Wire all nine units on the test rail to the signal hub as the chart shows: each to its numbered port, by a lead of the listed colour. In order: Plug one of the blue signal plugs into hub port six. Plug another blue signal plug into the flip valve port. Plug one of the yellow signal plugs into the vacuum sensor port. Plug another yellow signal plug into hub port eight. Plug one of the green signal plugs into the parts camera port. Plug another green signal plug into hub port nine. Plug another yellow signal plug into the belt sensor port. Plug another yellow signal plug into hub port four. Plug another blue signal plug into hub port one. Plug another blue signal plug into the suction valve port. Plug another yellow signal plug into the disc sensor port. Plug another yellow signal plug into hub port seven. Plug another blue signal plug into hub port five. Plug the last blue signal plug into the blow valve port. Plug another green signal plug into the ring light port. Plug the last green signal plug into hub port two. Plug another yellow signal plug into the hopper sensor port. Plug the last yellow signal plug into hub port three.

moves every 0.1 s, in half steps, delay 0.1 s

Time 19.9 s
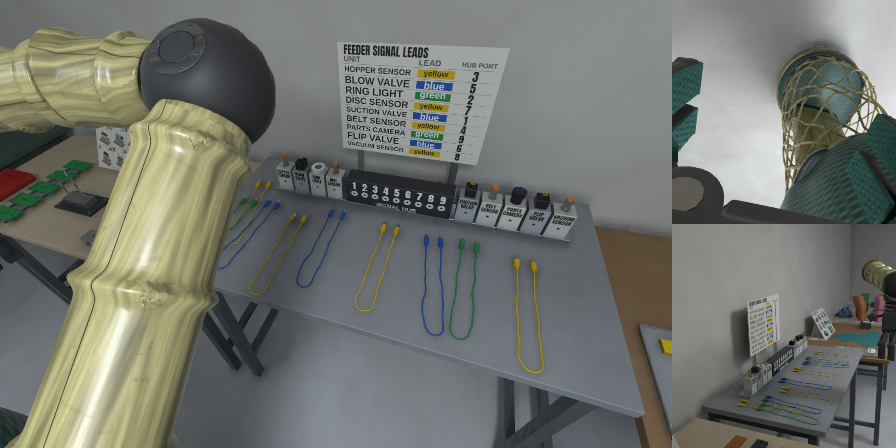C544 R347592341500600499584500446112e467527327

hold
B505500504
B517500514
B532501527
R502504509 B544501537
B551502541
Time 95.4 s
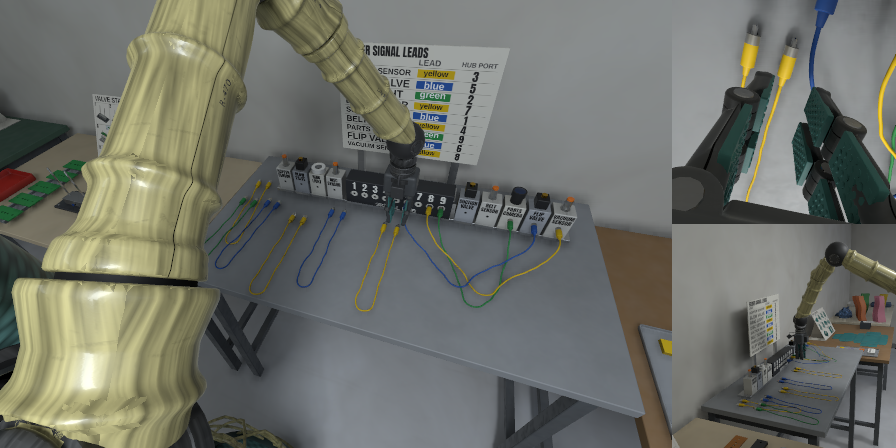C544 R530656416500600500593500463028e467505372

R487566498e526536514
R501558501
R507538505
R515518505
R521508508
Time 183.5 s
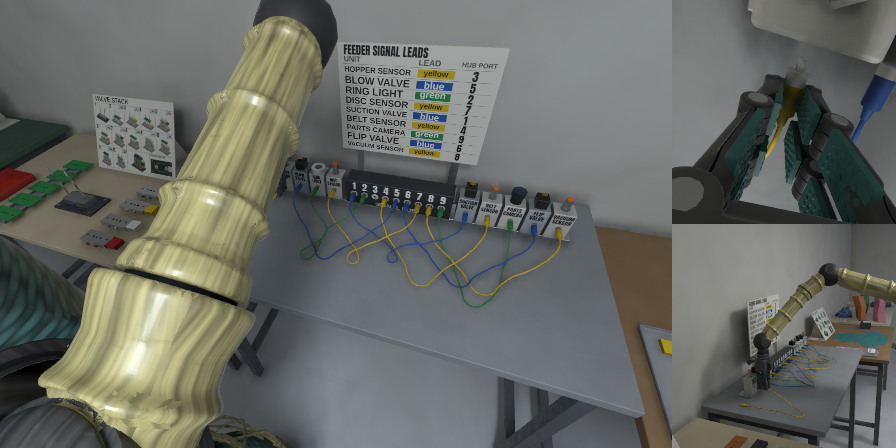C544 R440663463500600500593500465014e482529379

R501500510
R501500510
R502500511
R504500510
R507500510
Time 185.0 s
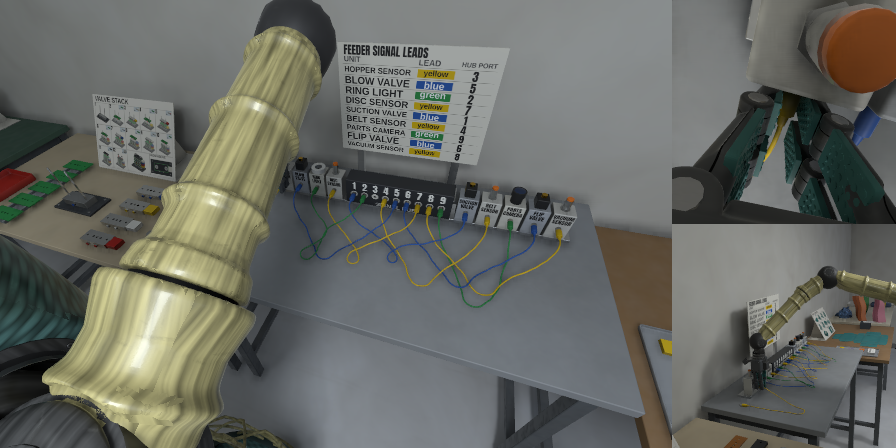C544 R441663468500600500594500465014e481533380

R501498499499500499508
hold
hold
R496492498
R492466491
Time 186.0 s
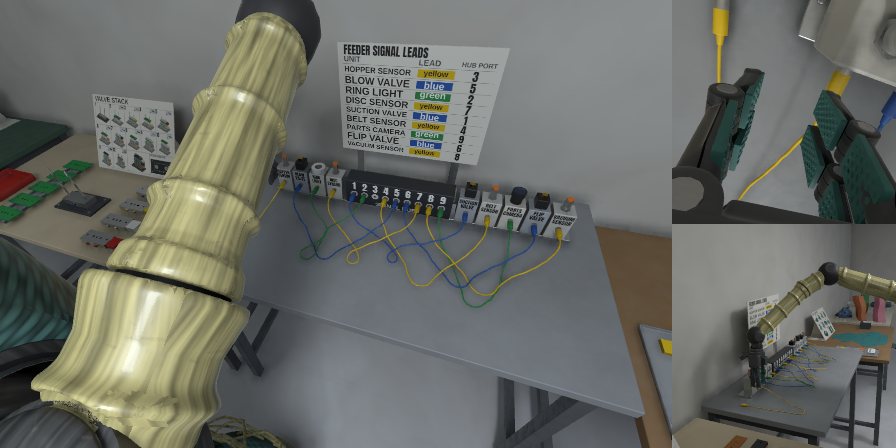C544 R428653470500600500596500471042e476528380

R440500550500488500500
R467498541501492501500
R486500523501496501500
hold
hold
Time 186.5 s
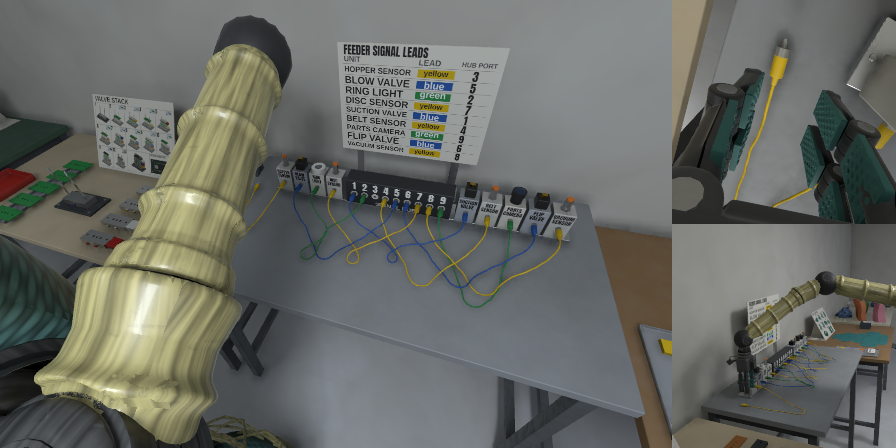C544 R416653481500600500598500479042e463539385

hold
hold
R491532502500500500485
R487564504
R487582501500502500500e485560513
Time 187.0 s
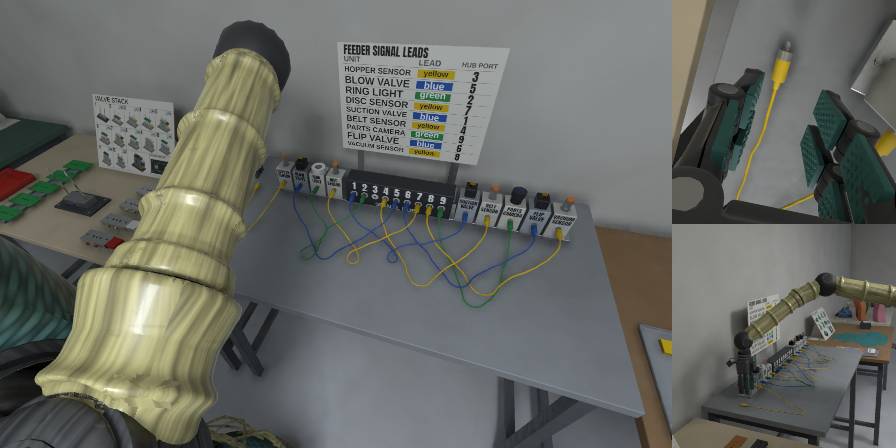C544 R415658481500600500598500479036e462540385

R494576503e491558511
R497562500
R500542500
R500522500
hold
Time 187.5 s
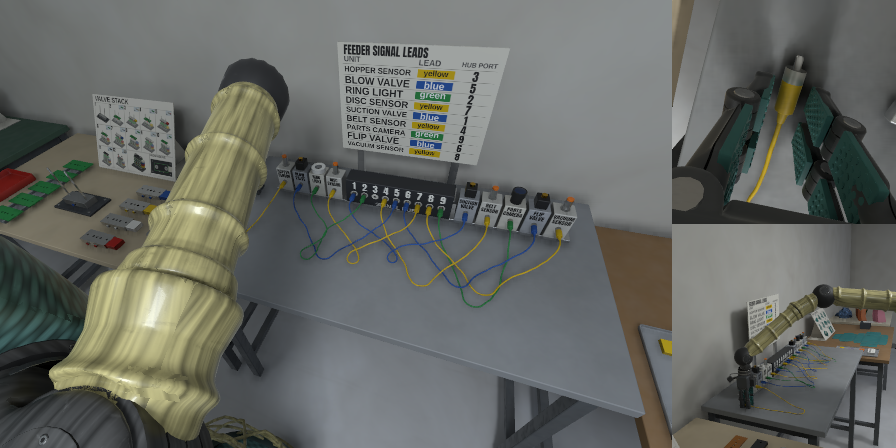C544 R414674481500600500597500478027e459554388

hold
R501498499500500500473
hold
hold
hold
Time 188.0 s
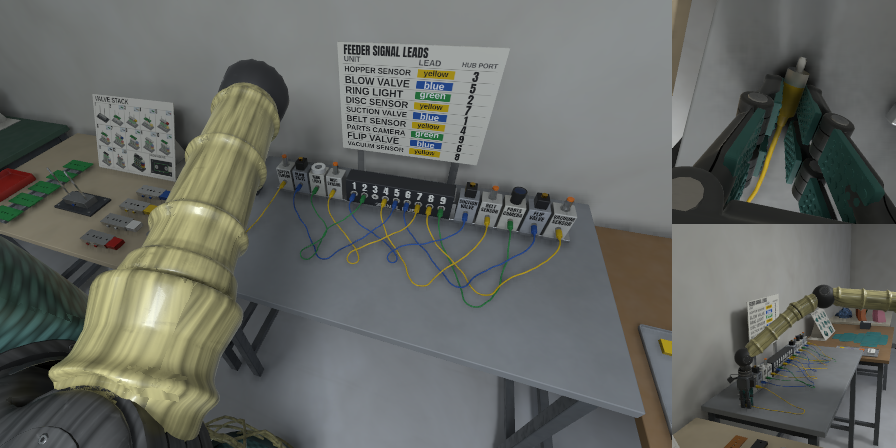C544 R414674481500600500597500478014e459554388

R497498497
R490488477
R488476457
R517460450500502500500
R552448453e558426481
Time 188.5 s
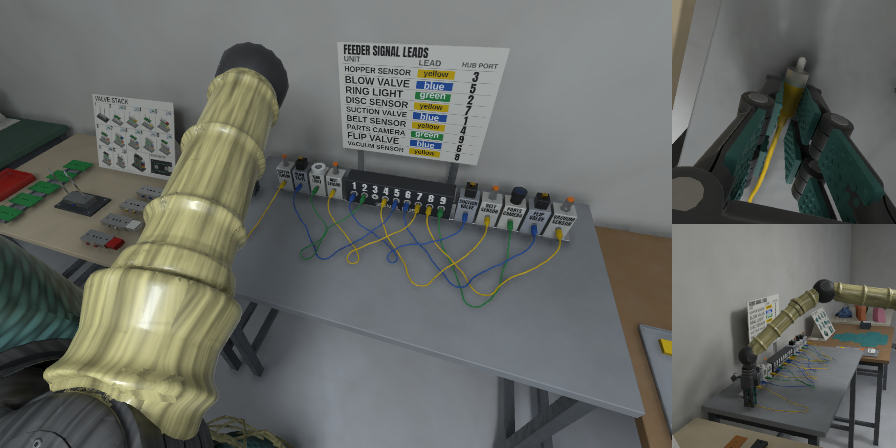C544 R413671475500600501597500478013e460548387

R574444460499504501500e572430476
R583450466e572438473
R587462468497504500500e570450473
R591474467e568460471
R597490464499504499500e570470470
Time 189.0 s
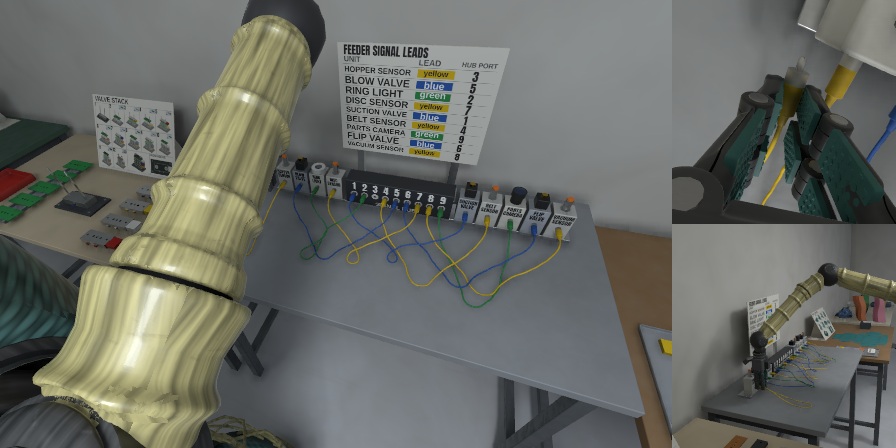C544 R434658465500600500597500474013e477529380

R600496465500504500500
R597500464499504501500
R594498464
R594498464499504499500e564484467
R597500464
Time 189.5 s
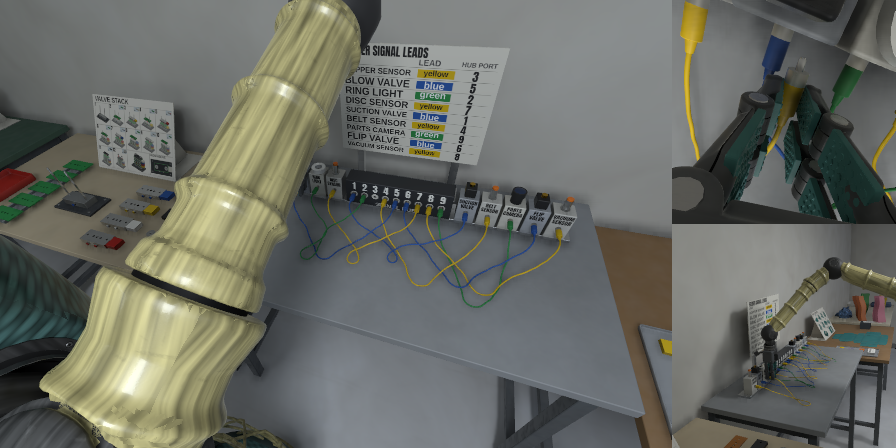C544 R460658455500600500596500471013e496522372

R598500466500504500500
R597498464e563490462
R594498464499504499500e563494460
R596500463499504499500
R598500466
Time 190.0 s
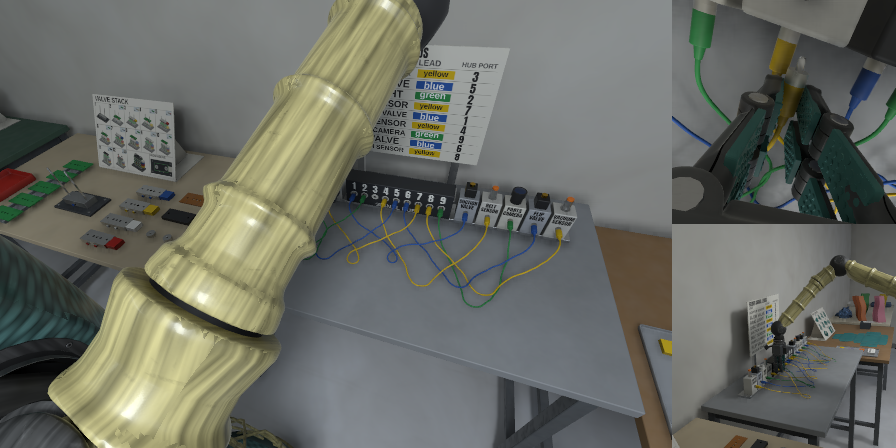C544 R487658445500600500595500468013e513519361

R595498466500502500500
R593502466500504500500e555502459
R585508469500504500500e550508463
R561522478e532516482
R530532489499502499500e514520498
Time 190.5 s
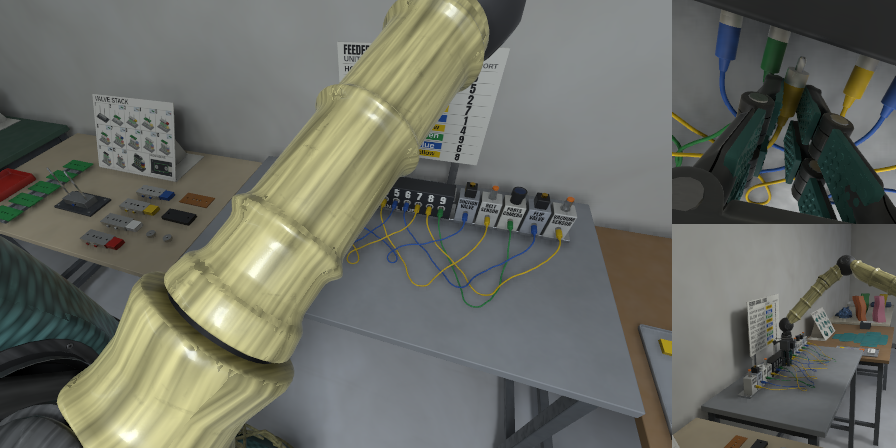C544 R512659436499600500594501465013e528519350

R509522498
R500506500
hold
hold
hold
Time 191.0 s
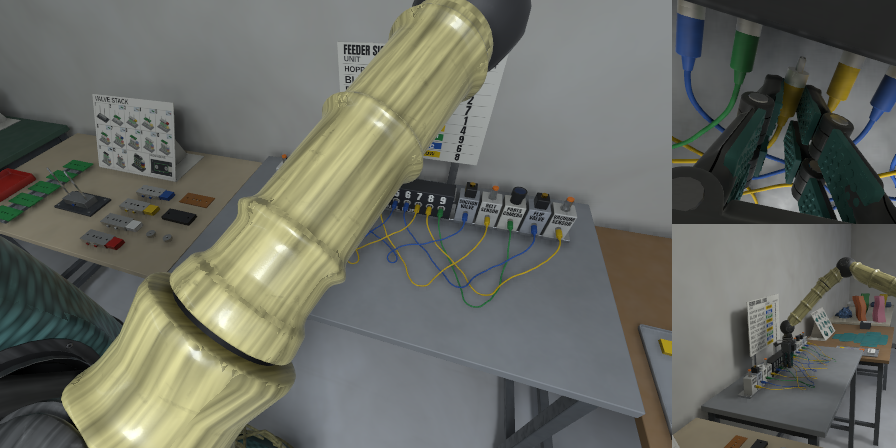C544 R514663435500600500593500464013e530522350

hold
R500500506
R501498510
R501500510
R501502510
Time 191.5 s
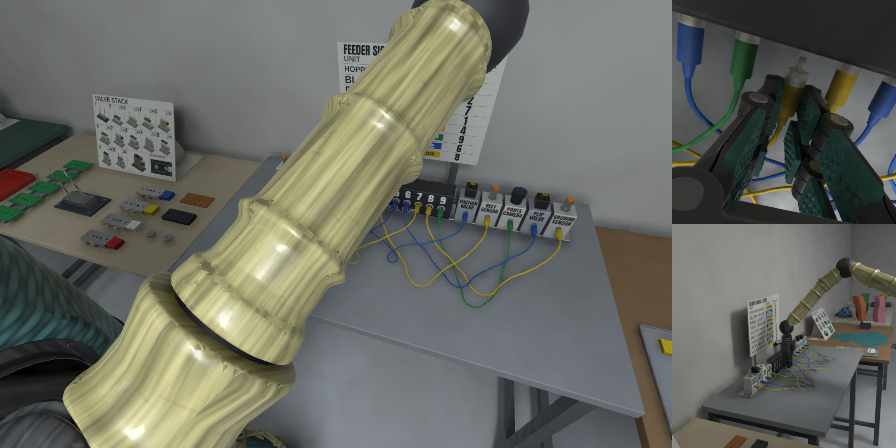C544 R514663437500600500593500464013e530522350

R502500511
R502498511
R504498510
R504500510
R506498513
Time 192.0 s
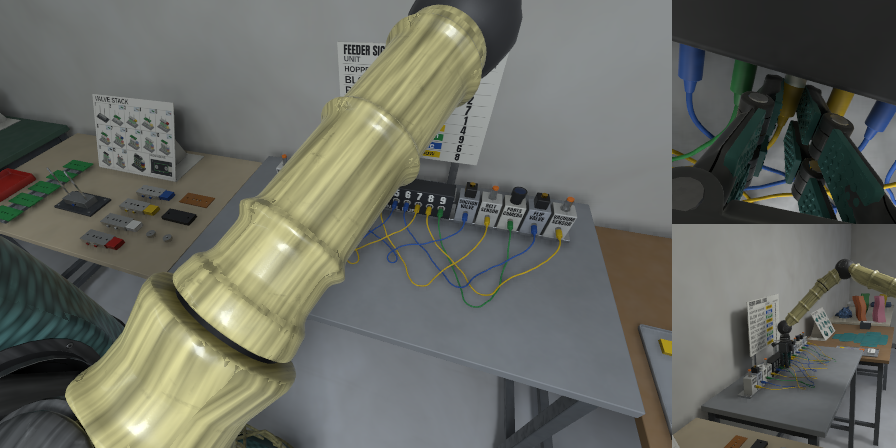C544 R515663439500600499594500465013e530524352

R506498513
R508498515
R505498509
R503498500
R502498496
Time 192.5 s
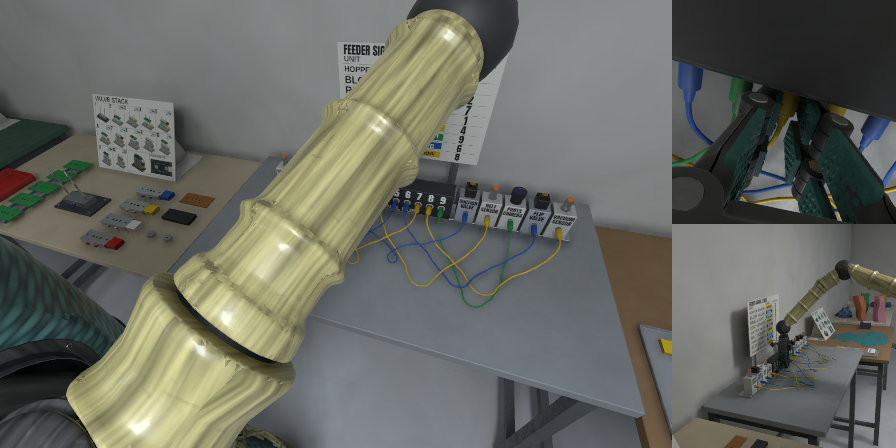C544 R515663441500600499594500465013e529525352

hold
hold
R499498499500500500500
hold
hold
hold
R499498499
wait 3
R499498499500500500514
R499498499500500500509
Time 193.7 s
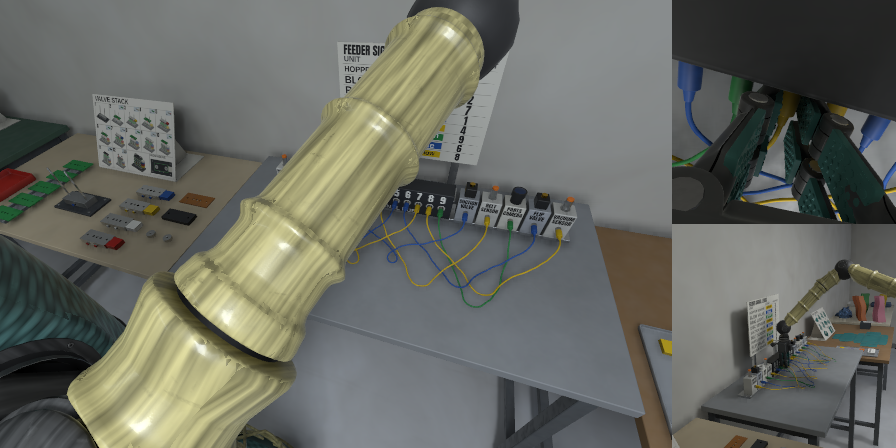C544 R515663441500600500594500465013e529525352

hold
R500500500
R500496500
R498474491
R494450481500500500540
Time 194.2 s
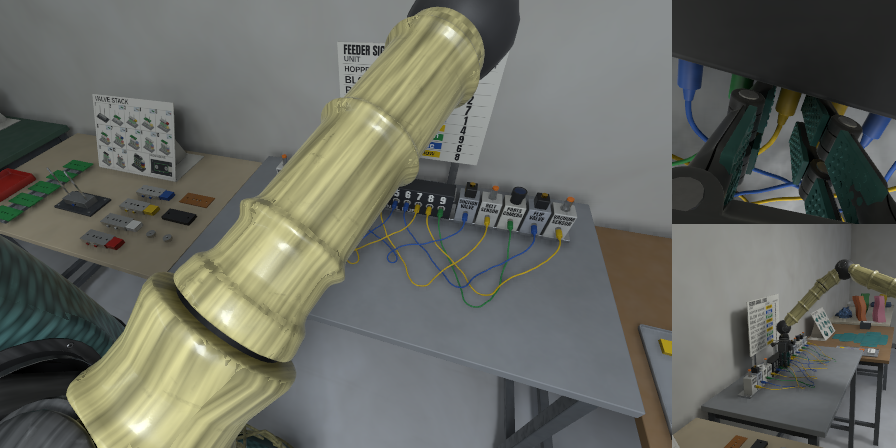C544 R515663441500600500594500465022e529524352

R485438460500500500540
R477442438500500500540e505434455
R472450426500500500540e506434452
R472458421499500499540e503438452
R470464422497500500533
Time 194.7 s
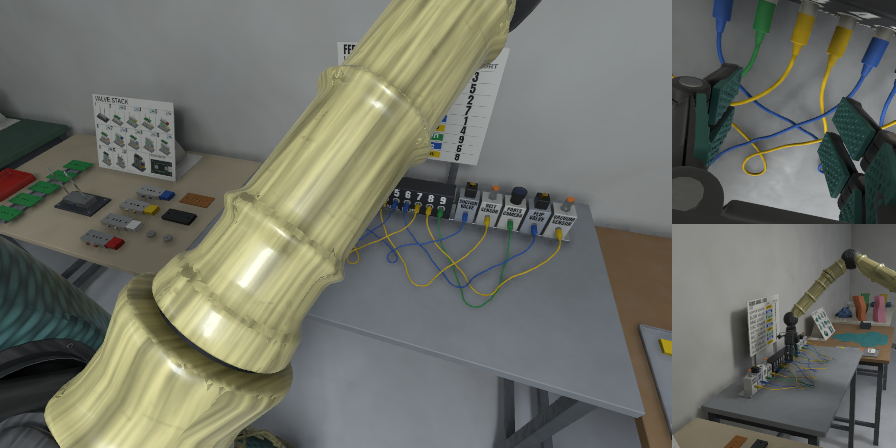C544 R511649428500600501594500465079e530509342

R470468425
R477472438
R484480455
R491492475
hold
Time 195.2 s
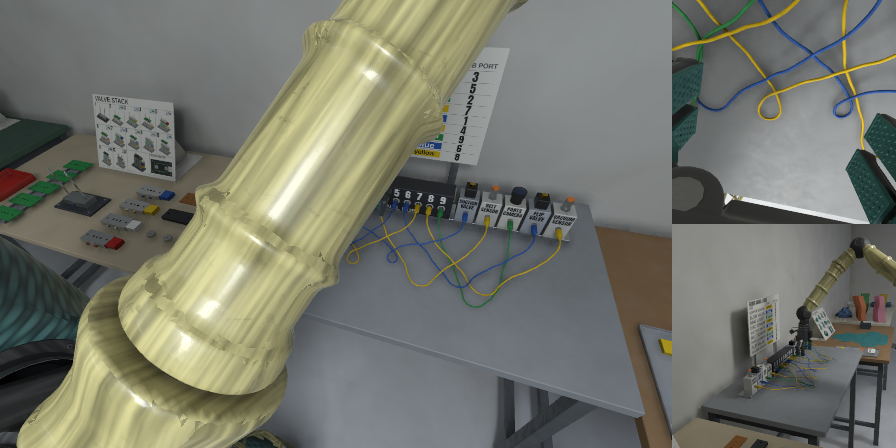C544 R504641411500600500594500465112e529495332

R500500500500500500500
hold
hold
hold
hold
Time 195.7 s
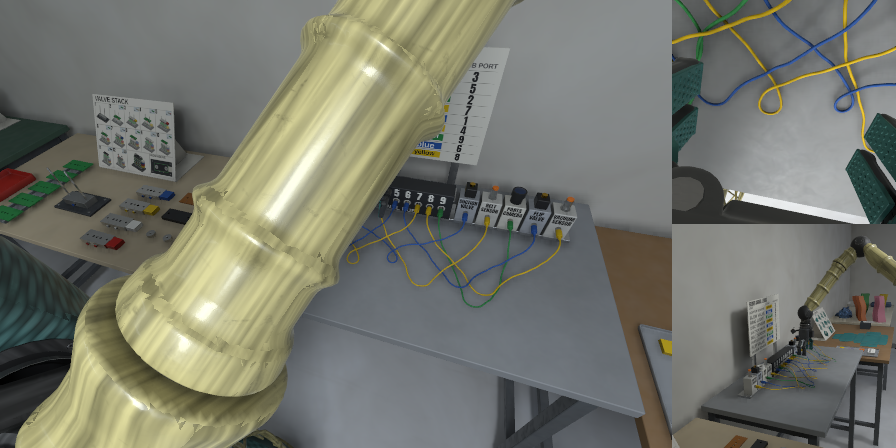C544 R504640410500600500594500465112e529494331

R499500501
R497500500
R497500500
hold
hold
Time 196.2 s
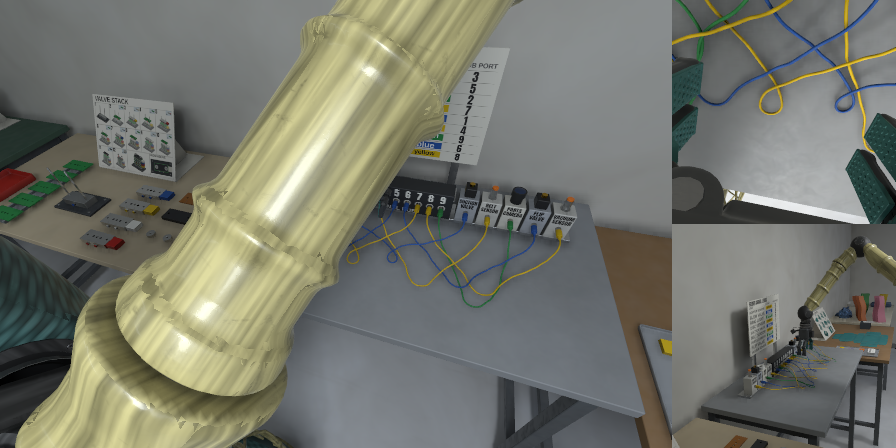C544 R504640410500600500594500465112e529494331

hold
hold
hold
hold
hold
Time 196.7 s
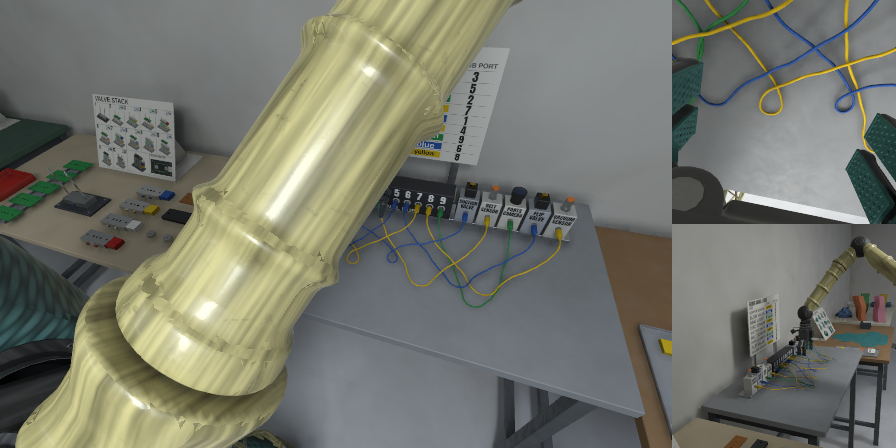C544 R504640410500600500594500465112e529494331

hold
hold
hold
hold
hold
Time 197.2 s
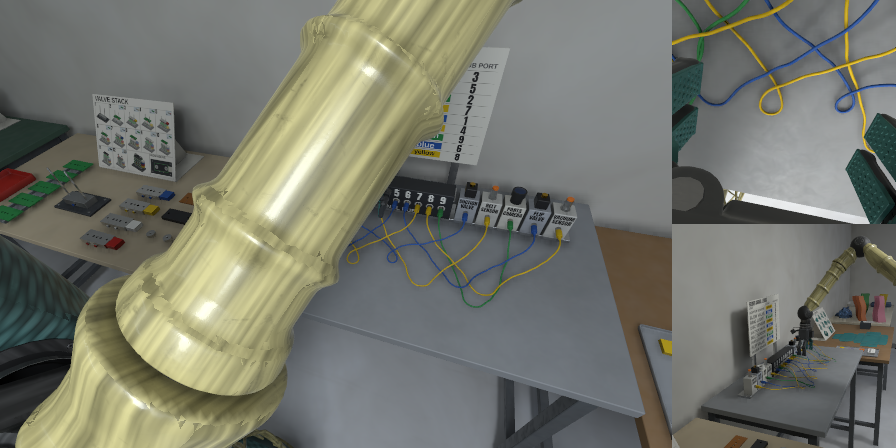C544 R504641410500600500594500465112e529494331

done
